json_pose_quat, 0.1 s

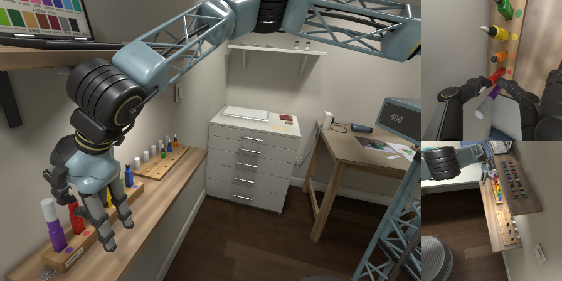R 915 89 116, 44 -13 -89, -85 25 -46, 19, tips 0 -23 176, 30 119 162, 0 20 178, -30 120 161. Base. Camera 643 451 443, -3 -91 -41, -100 0 7
{"arm": {"position": [0.915, 0.089, 0.116], "rotation": [0.139, -0.582, 0.779, -0.189], "gripper": 0.019, "thumb": [0.000, -0.023, 0.176], "index": [0.030, 0.119, 0.162], "middle": [0.000, 0.020, 0.178], "ring": [-0.030, 0.120, 0.161]}, "base": [0.000, 0.000, 0.000]}

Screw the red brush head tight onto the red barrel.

{"arm": {"position": [0.915, 0.089, 0.115], "rotation": [0.173, -0.420, 0.876, -0.158], "gripper": 0.003, "thumb": [0.000, -0.013, 0.173], "index": [0.030, 0.110, 0.169], "middle": [0.000, 0.006, 0.173], "ring": [-0.030, 0.112, 0.167]}}
